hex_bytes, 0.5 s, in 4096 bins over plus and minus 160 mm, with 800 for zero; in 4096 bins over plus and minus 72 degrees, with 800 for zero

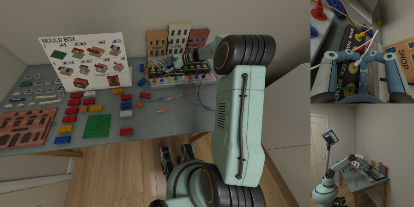R 51 499 589, -84 50 19, 8 -24 97, 5, tips 0 -13 131, 5 6 130, -7 8 130. Base. Camera 552, 0 87 50, 100 0 0

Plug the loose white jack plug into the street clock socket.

7BB8187AA80B7CB85AFFF8007DA83084E8288537C682B851800800800
